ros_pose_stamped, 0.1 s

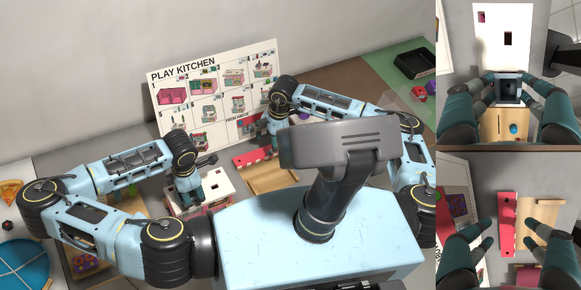R 521 -119 75, 0 0 -100, -96 -27 0, 51, tips 19 -34 131, 19 34 131, -19 34 131, -19 -34 131. L 363 153 100, 4 -12 -99, -96 -27 0, 40, tips 19 28 131, 19 -28 131, -19 -28 131, -19 28 131. Base. Camera -221 255 1109, 58 -16 -80, -18 -98 7
right_pose: {position: {x: 0.5213, y: -0.1186, z: 0.0748}, orientation: {x: 0.798, y: -0.602, z: -0.002, w: 0.001}}
right_gripper: {position: 0.0514}
right_thumb: {thumb_x: 0.0186, thumb_y: -0.0337, thumb_z: 0.1310}
right_index: {index_x: 0.0186, index_y: 0.0339, index_z: 0.1312}
right_middle: {middle_x: -0.0186, middle_y: 0.0340, middle_z: 0.1309}
right_ring: {ring_x: -0.0186, ring_y: -0.0341, ring_z: 0.1313}
left_pose: {position: {x: 0.3625, y: 0.1527, z: 0.0998}, orientation: {x: 0.796, y: -0.602, z: 0.051, w: 0.037}}
left_gripper: {position: 0.0399}
left_thumb: {thumb_x: 0.0186, thumb_y: 0.0276, thumb_z: 0.1305}
left_index: {index_x: 0.0186, index_y: -0.0284, index_z: 0.1310}
left_middle: {middle_x: -0.0186, middle_y: -0.0282, middle_z: 0.1306}
left_ring: {ring_x: -0.0186, ring_y: 0.0279, ring_z: 0.1308}
base: {forward: 0.0000, left: 0.0000, turn_left: 0.000}

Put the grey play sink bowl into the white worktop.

right_pose: {position: {x: 0.5213, y: -0.1187, z: 0.0748}, orientation: {x: 0.798, y: -0.602, z: -0.002, w: 0.001}}
right_gripper: {position: 0.0520}
right_thumb: {thumb_x: 0.0186, thumb_y: -0.0340, thumb_z: 0.1311}
right_index: {index_x: 0.0186, index_y: 0.0343, index_z: 0.1313}
right_middle: {middle_x: -0.0186, middle_y: 0.0345, middle_z: 0.1307}
right_ring: {ring_x: -0.0186, ring_y: -0.0347, ring_z: 0.1315}
left_pose: {position: {x: 0.3625, y: 0.1525, z: 0.0948}, orientation: {x: 0.796, y: -0.603, z: 0.043, w: 0.028}}
left_gripper: {position: 0.0249}
left_thumb: {thumb_x: 0.0185, thumb_y: 0.0186, thumb_z: 0.1288}
left_index: {index_x: 0.0186, index_y: -0.0129, index_z: 0.1271}
left_middle: {middle_x: -0.0186, middle_y: -0.0138, middle_z: 0.1269}
left_ring: {ring_x: -0.0186, ring_y: 0.0137, ring_z: 0.1272}
base: {forward: -0.0002, left: 0.0001, turn_left: 0.000}
